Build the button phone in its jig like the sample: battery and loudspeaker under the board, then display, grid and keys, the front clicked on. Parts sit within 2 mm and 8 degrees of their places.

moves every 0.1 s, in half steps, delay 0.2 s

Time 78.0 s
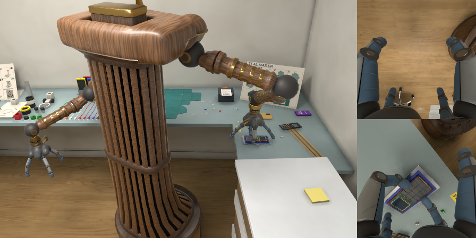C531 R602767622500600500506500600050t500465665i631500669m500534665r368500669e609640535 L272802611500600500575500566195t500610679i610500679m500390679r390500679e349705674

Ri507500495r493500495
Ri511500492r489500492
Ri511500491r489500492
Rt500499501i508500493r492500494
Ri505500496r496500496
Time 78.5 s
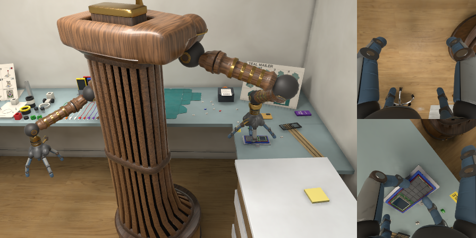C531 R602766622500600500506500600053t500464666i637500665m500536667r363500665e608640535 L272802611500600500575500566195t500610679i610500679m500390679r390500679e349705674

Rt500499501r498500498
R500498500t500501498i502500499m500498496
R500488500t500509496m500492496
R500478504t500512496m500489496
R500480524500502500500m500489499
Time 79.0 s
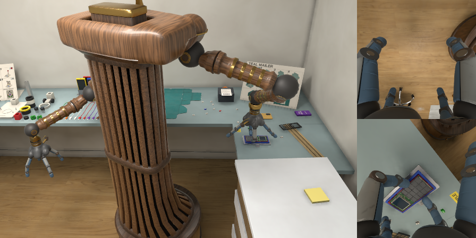C531 R602766622500600500506500600052t500464666i646500658m500535665r358500661e608640535 L272802611500600500575500566195t500610679i610500679m500390679r390500679e349705674

R502488549500504500500m500494499
R506494583500508500500m500495500e521520569
R510498607500510500500t500502500e525526592
R508504614500508500500m500499499e522530600
R506510604500508500500t500503499i499500500m500498498r499500499e514530592 L500500500
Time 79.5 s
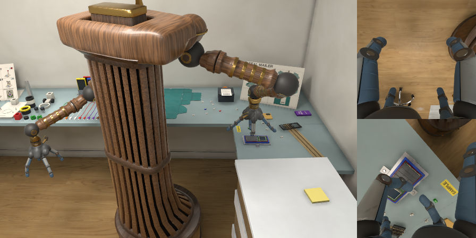C531 R603762636500600500511500599029t500475663i644500659m500524663r357500661e612640543 L272802611500600500575500566195t500610679i610500679m500390679r390500679e349705674

R506520574t500502500i502500498m500499500r497500497
R503528542502502499500t500502499i501500499m500497499r498500498
R501528517i501500499r500500499
R499522503t500500501i505500496m500500501r495500496
R501516497t500499501r495500496
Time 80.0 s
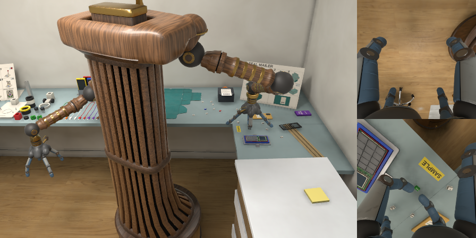C531 R605768657499600499516501599023t500479662i642500661m500521662r358500661e615648565 L272802611500600500575500566195t500610679i610500679m500390679r390500679e349705674

R499510498i505500496r492500493
R499504498i504500496r496500496
Ri502500498
hold
hold
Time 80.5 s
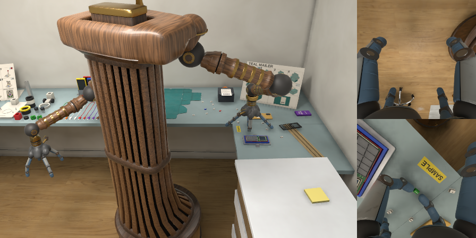C531 R605771657499600500516500599024t500478663i645500659m500521663r354500658e614651566 L272802611500600500575500566195t500610679i610500679m500390679r390500679e349705674

hold
Rt500503500m500497500
Rt500506500m500495500
Rm500495500
Rt500506500m500494500
Rt500506500m500494500
Rt500506500m500494500
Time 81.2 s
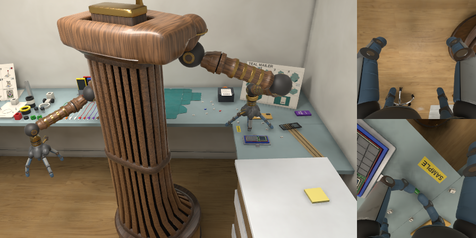C531 R605771657500600500516500599015t500483663i646500657m500518663r354500657e614651566 L272802611500600500575500566195t500610679i610500679m500390679r390500679e349705674

Rt500503499m500497499
Rt500502498i497500502m500497497r502500502
Ri495500505r505500505
Rt500501498i494500505r506500505
Ri494500505r506500505
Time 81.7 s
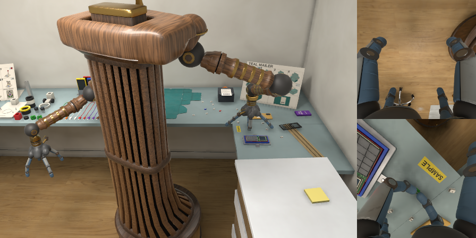C531 R605771657500600500516500599007t500487664i646500657m500514664r354500657e614651566 L272802611500600500575500566195t500610679i610500679m500390679r390500679e349705674

Rr502500502
Ri497500502r503500502
R499498498
R499488498i499500501r501500501
R499476494r501500501
R503464477
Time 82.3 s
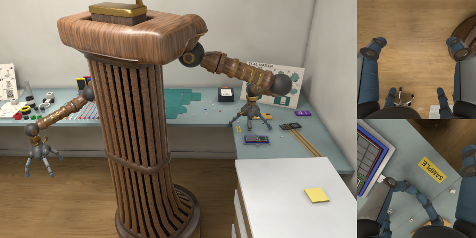C531 R605771657500600500516500599008t500487663i637500664m500514663r362500664e614651566 L272802611500600500575500566195t500610679i610500679m500390679r390500679e349705674

R506460454500496500500r500500499
R510472424500492500500r499500499e499458433
R513488400500492500500i499500500r501500500e492460416
R513496394500492500500e484468413
R511500406500492500500e482472423
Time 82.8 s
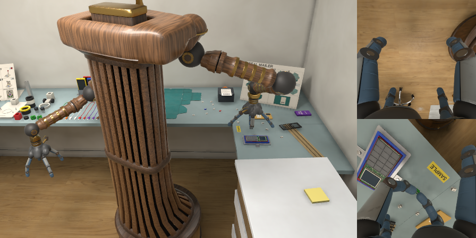C531 R607763647500600500513500599008t500487663i637500665m500514663r363500664e614644556 L272802611500600500575500566195t500610679i610500679m500390679r390500679e349705674

R509502435500494500500
R506504463498496501500
R502510484498498501500
R500514496
R498512501
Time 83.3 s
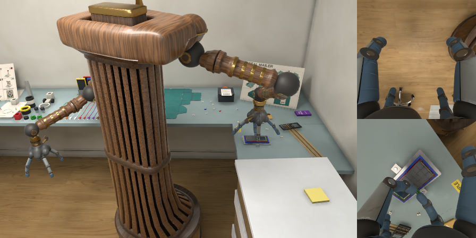C531 R609763626500600500507500600008t500487663i636500665m500514663r364500665e610638538 L272802611500600500575500566195t500610679i610500679m500390679r390500679e349705674

R500506500
hold
hold
hold
hold
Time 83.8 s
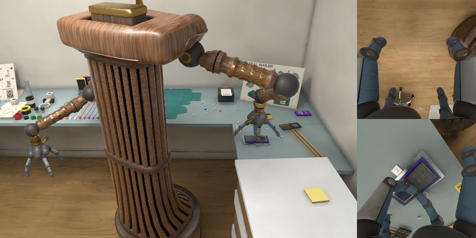C531 R610766626500600500506500600008t500487663i636500665m500514663r364500665e610639538 L272802611500600500575500566195t500610679i610500679m500390679r390500679e349705674

hold
hold
hold
hold
R500496500
R500498500
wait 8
Rt500501499m500499499
Rt500499500m500499500
Rm500501500
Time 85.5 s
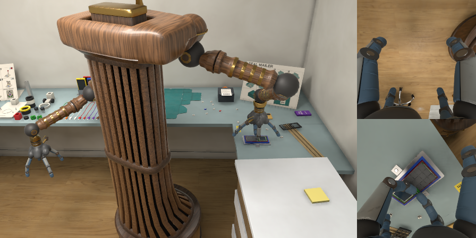C531 R610766626500600500506500600008t500487663i636500665m500514663r364500665e610639539 L272802611500600500575500566195t500610679i610500679m500390679r390500679e349705674

Rt500498500m500502500
Rt500495500i503500498m500505500r497500498
R500494500t500495500i506500496m500506500r494500495
R504486505500502500500t500496500i508500494r492500494
R509480511500506500500i506500495r493500495
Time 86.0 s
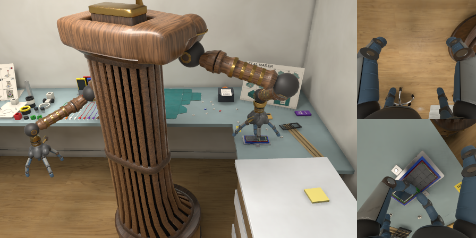C531 R610766626500600500506500600011t500484663i636500665m500515663r364500665e610639539 L272802611500600500575500566195t500610679i610500679m500390679r390500679e349705674

R528486529500514500500i504500497r495500496
R548492549500524500500
R564496570500534500500i501500499e517516558
R575500581500540500500r496500496e517524573
R570506576500538500500r495500496e512528571
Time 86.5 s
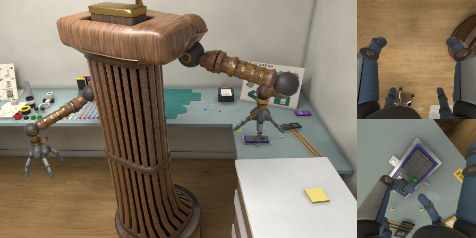C531 R614763631500600500514500599020t500481663i645500658m500520663r355500659e612640543 L272802611500600500575500566195t500610679i610500679m500390679r390500679e349705674

R558514564501530497500i501500499e507526560
R538522542501520497500r496500496
R520528520501510497500r499500499
R509526505
R502522499
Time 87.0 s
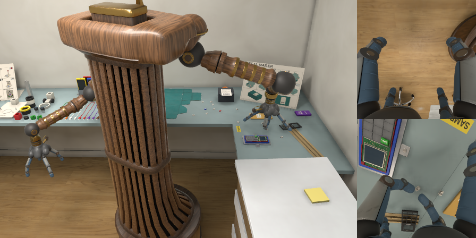C531 R632765650499600500545501589020t500481663i645500658m500520663r355500658e615647561 L272802611500600500575500566195t500610679i610500679m500390679r390500679e349705674

R499514498502500499500
R497508499
hold
hold
hold
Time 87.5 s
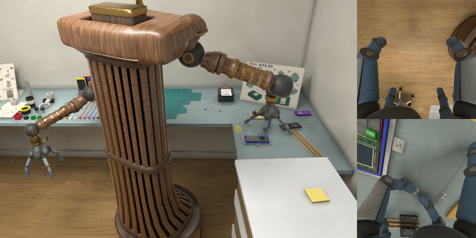C531 R634771652500600500548500588020t500481663i646500658m500520663r354500658e613651563 L272802611500600500575500566195t500610679i610500679m500390679r390500679e349705674

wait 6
Rt500505500m500495500
hold
Rt500505500m500495500
Rt500505500m500494500
Rt500505500m500494500
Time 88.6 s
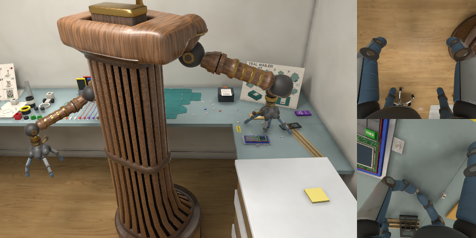C531 R634771652500600500548500588012t500485663i646500658m500516663r354500658e613651562 L272802611500600500575500566195t500610679i610500679m500390679r390500679e349705674

Rt500505500m500494500
Rt500505500m500494499
R499498498t500501499m500498498
Rt500501498i496500503m500497497r503500503
Ri494500505r504500504
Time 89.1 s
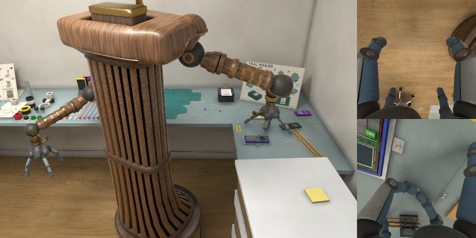C531 R634771652500600500548500588002t500490664i646500658m500511665r354500658e614651562 L272802611500600500575500566195t500610679i610500679m500390679r390500679e349705674

Ri494500505
Ri496500504m500498498
Ri496500503r501500501
hold
hold
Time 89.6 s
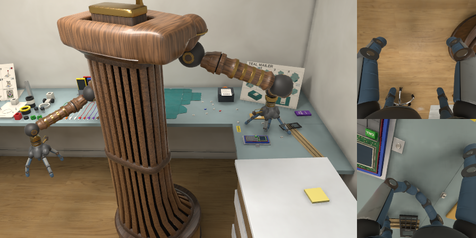C531 R634771652500600500548500588002t500489663i640500663m500511663r359500662e614651562 L272802611500600500575500566195t500610679i610500679m500390679r390500679e349705674

R499486498
R497474499500496500500
R490464493500482500500
R481462486500466500500e510462487
R473472477500442500500e510456483
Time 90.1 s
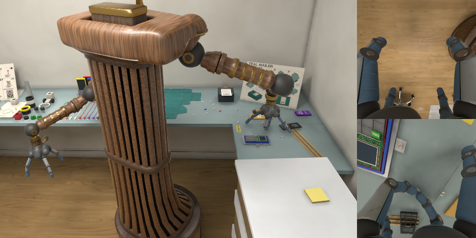C531 R634767652500600500545500589003t500489663i637500665m500511663r359500662e614649562 L272802611500600500575500566195t500610679i610500679m500390679r390500679e349705674

R461486471500420500500e507460482
R446496460498408501500e503468477
R435498452498404501500e502464475
R426500445500402500500e502456471
R422498442501402502500e502454475
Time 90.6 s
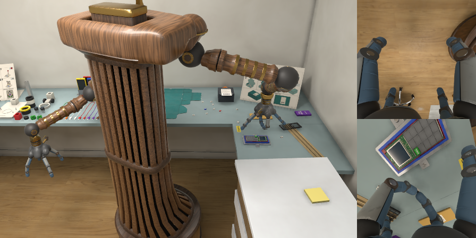C531 R623763644500600500478500598003t500489663i637500665m500511663r359500662e616639556 L272802611500600500575500566195t500610679i610500679m500390679r390500679e349705674

R428498446499404503500e504452485
R438498453498406501500e504462494
R451500463498412501500e496490482
R462500473498424501500t500502498m500499499e487520464
R476502480501448502500e488518473
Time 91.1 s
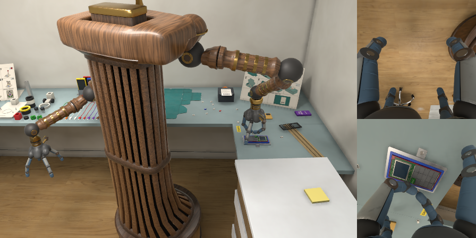C531 R604763630501600500409501541003t500489663i637500665m500511663r359500662e616627550 L272802611500600500575500566195t500610679i610500679m500390679r390500679e349705674

R486504489501472502500e497504493
R496510495498488501500e502504504
R498514501e501510508
R498510501
R500506500
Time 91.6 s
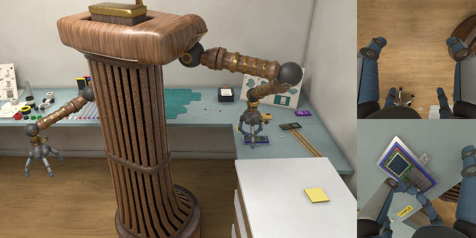C531 R599764626500600500400500507003t500490662i637500665m500512663r359500662e615630546 L272802611500600500575500566195t500610679i610500679m500390679r390500679e349705674

hold
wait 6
Rt500501500m500499500
Rt500499500m500499500
Rm500501500
Rt500498500m500502500
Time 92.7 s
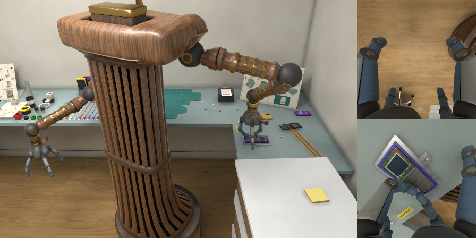C531 R600766626500600500400500507003t500490663i637500665m500512663r359500662e615631547 L272802611500600500575500566195t500610679i610500679m500390679r390500679e349705674

R497496499t500495500i503500498m500505500r499500499
R497492499t500492500i506500496m500508500r497500497
R498486505502498499500i507500495r496500496
R496482517502496499500i505500496
R492486543500490500500i503500497
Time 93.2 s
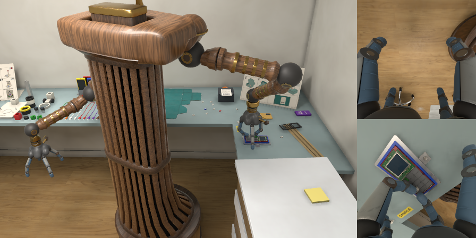C531 R599765626500600500400500507011t500485663i640500663m500515663r360500662e615630546 L272802611500600500575500566195t500610679i610500679m500390679r390500679e349705674

R487492571498484501500r497500497
R483496597500476500500i503500497
R480498614500470500500r497500497
R478500619500466500500r497500497
R477500617500466500500
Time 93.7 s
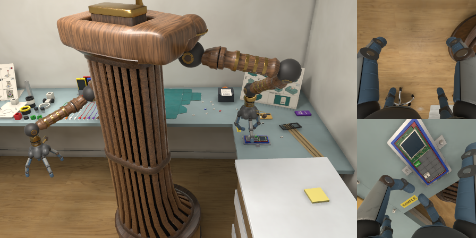C531 R597762642500600500400500495020t500481663i642500661m500520663r361500664e618631560 L272802611500600500575500566195t500610679i610500679m500390679r390500679e349705674

R480504605502470499500
R484510588502478499500
R489522559502486499500r494500495e490518563
R492528532502492499500
R498528510
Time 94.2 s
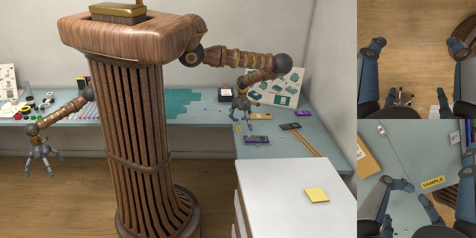C531 R592764672500600499406499467020t500481663i644500660m500520663r363500665e619635590 L272802611500600500575500566195t500610679i610500679m500390679r390500679e349705674

R500522500r495500496
R501514497r495500496
R501508497r495500496
Rr495500496
hold
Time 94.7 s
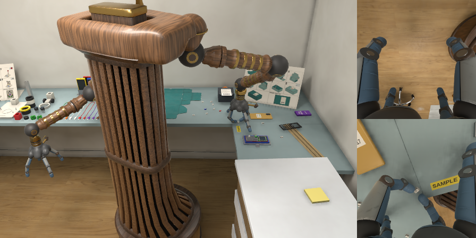C531 R591770676500600500407500463020t500481663i644500660m500520663r359500662e617640596 L272802611500600500575500566195t500610679i610500679m500390679r390500679e349705674

hold
hold
Rr498500498
hold
hold
Rt500505500i502500498m500494499r498500498
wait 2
Rt500505500i503500497m500495500
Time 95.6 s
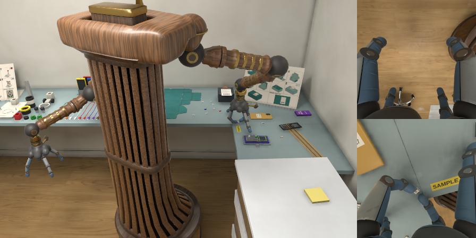C531 R591771676500600500407500464016t500483663i643500660m500518663r356500660e617640596 L272802611500600500575500566195t500610679i610500679m500390679r390500679e349705674

Rt500505500m500495500
hold
Rt500505500m500495500
Rt500500499m500499499
Rt500501499i502500498m500498498r499500499
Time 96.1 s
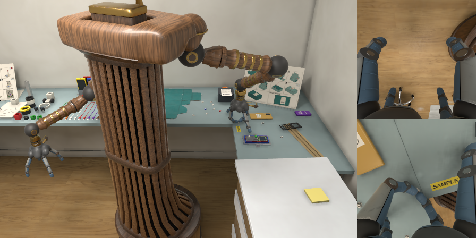C531 R591771676500600500407500464003t500489663i642500661m500511663r357500660e617640596 L272802611500600500575500566195t500610679i610500679m500390679r390500679e349705674

Ri500500499r501500500
Rt500502499m500497498r501500501
Ri501500499
hold
Ri503500497r499500499
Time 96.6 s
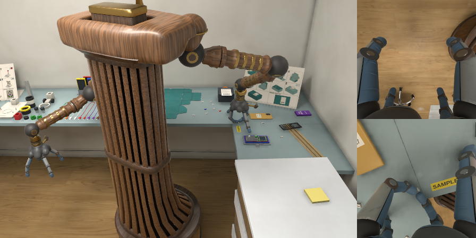C531 R591771676500600500407500464002t500489663i638500665m500511663r361500663e617640596 L272802611500600500575500566195t500610679i610500679m500390679r390500679e349705674

hold
R499492498
R499482498r501500501
R502470484500504500500
R505460461500508500500
R507466431500516500500
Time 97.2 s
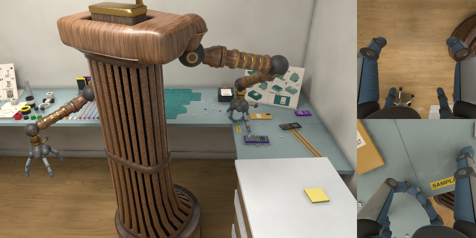C531 R591769676500600500407500464002t500489663i635500667m500511663r359500662e617639595 L272802611500600500575500566195t500610679i610500679m500390679r390500679e349705674

R511482401500524500500e508480409
R513494381500530500500e503484392
R514500372501536502500e495488378
R514500376501536502500
R512500383498530501500
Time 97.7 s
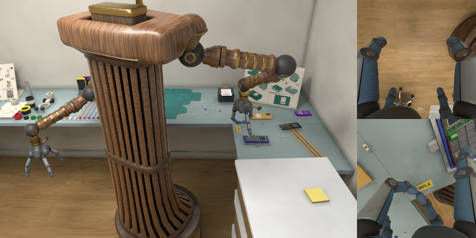C531 R593763655501600500402501481002t500489663i635500667m500511663r360500663e620633574 L272802611500600500575500566195t500610679i610500679m500390679r390500679e349705674

R507502407498522501500
R505502441498514501500
R503504468
R501510488
R501512497
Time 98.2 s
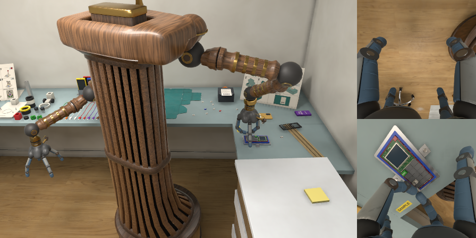C531 R596763628500600501400500506002t500489663i635500667m500511663r360500663e615630547 L272802611500600500575500566195t500610679i610500679m500390679r390500679e349705674

R498510501
R498506501500502500500
hold
hold
hold
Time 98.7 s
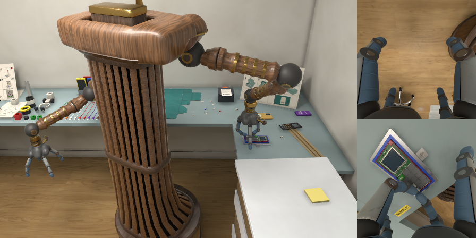C531 R596766627500600500400500507002t500489663i635500667m500511663r360500663e615632547 L272802611500600500575500566195t500610679i610500679m500390679r390500679e349705674

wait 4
Rt500501499i503500498m500499499
Rt500499500i501500500m500499500
Rm500501500
R499498498t500498500m500502500
R499496498t500496500i502500499m500504500r499500499
R500492500t500491500i506500495m500509500r497500497
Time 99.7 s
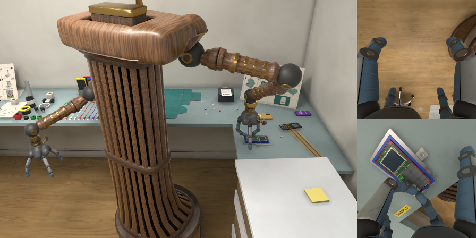C531 R596766627500600500400500507003t500489663i635500667m500511663r360500663e615632547 L272802611500600500575500566195t500610679i610500679m500390679r390500679e349705674

R505486507t500491500i508500494m500509500r495500496
R513482514i508500494r495500496
R532484538i506500495
R551492563500498500500r495500496
R565498583
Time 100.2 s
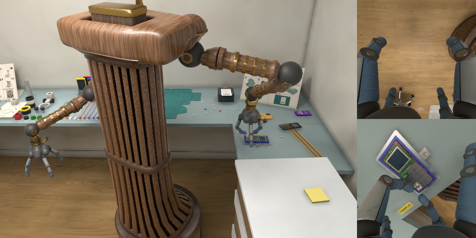C531 R598763629500600500400500507023t500479663i644500660m500521663r358500661e615630548 L272802611500600500575500566195t500610679i610500679m500390679r390500679e349705674

R574500594i501500499
R581498600501498497500r498500498
R578498599e508512588
R573502592502498499500e504514583
R566508580i502500498e499522577
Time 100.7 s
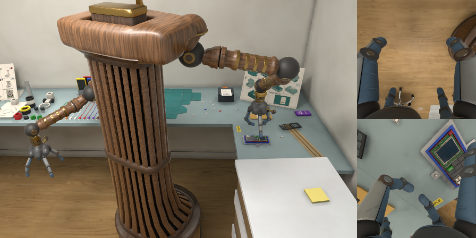C531 R618762654500600500400500506024t500478663i645500659m500522663r356500659e619631567 L272802611500600500575500566195t500610679i610500679m500390679r390500679e349705674

R546520556
R527530532
R514530511
R503524501i503500497
R501516497
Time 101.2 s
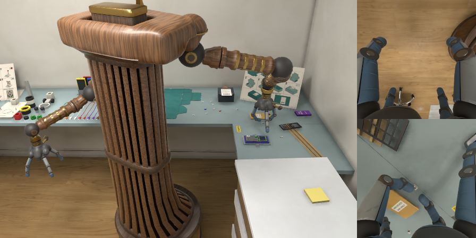C531 R631767670499600500400499505024t500478663i644500659m500522663r356500659e618638585 L272802611500600500575500566195t500610679i610500679m500390679r390500679e349705674

R499510498
hold
hold
hold
hold
hold
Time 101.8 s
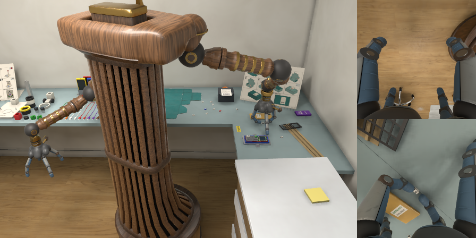C531 R632771671500600500400500505024t500478663i644500660m500522663r356500659e618641586 L272802611500600500575500566195t500610679i610500679m500390679r390500679e349705674

Rt500506500i502500498m500495500r498500498
hold
Rm500494500
Rt500506499m500494499
Rt500506500m500494500
Rm500494500
Rt500500499m500499499
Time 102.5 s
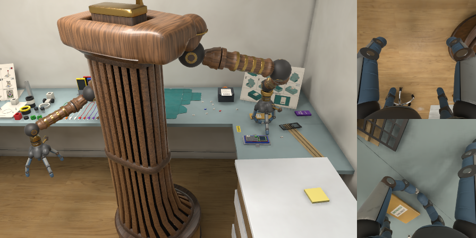C531 R632771671500600500400500505011t500485663i643500661m500516663r357500660e618641586 L272802611500600500575500566195t500610679i610500679m500390679r390500679e349705674

Rt500501498i502500498m500497497r499500499
Ri500500499r501500500
Ri499500500m500498498r501500501
hold
hold
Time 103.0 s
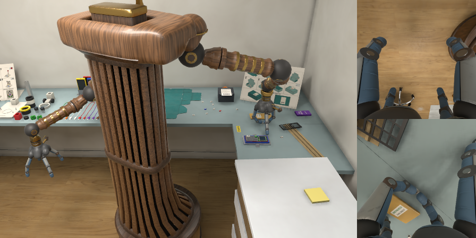C531 R632771671500600500400500505007t500487663i642500661m500514663r358500661e618641586 L272802611500600500575500566195t500610679i610500679m500390679r390500679e349705674

R499488498i504500497r499500499
R496476495500502500500
R487464480500516500500
R474462461500534500500i502500498r501500501
R459474437500556500500e495516413
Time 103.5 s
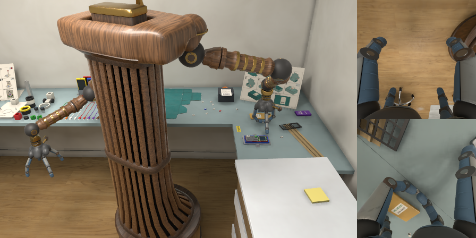C531 R631768670500600500400500506007t500487663i639500664m500514663r359500662e618640585 L272802611500600500575500566195t500610679i610500679m500390679r390500679e349705674

R446488417500576500500e477560381
R441496410500584500500i498500501r501500500e469558380
R441498410501584502500i496500503r500500499e470536395
R438502409499586503500e464534398
R438502407499588503500e454536396
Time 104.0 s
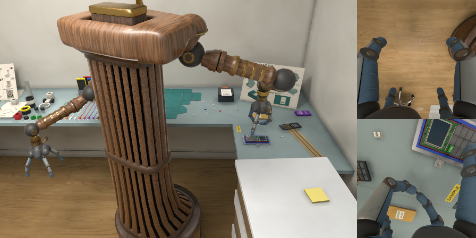C531 R620762653501600501419500559008t500487663i640500663m500514663r360500663e615645560 L272802611500600500575500566195t500610679i610500679m500390679r390500679e349705674

R438500409498584501500e446538397
R443500414498578501500e450524411
R453502431498566501500e459514431
R470502456498542501500e470512456
R484506479499520503500e481512478
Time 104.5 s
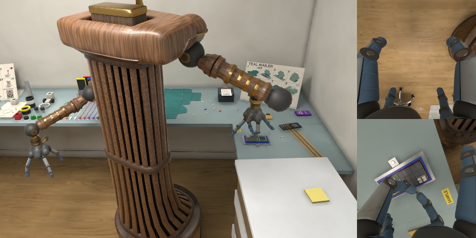C531 R604763628501600500486500599007t500487663i636500665m500514663r365500667e602654532 L272802611500600500575500566195t500610679i610500679m500390679r390500679e349705674

R494512492e493508494
R499514498e499506503
R500510500500500500500e502502504
R500504500e502502504
hold
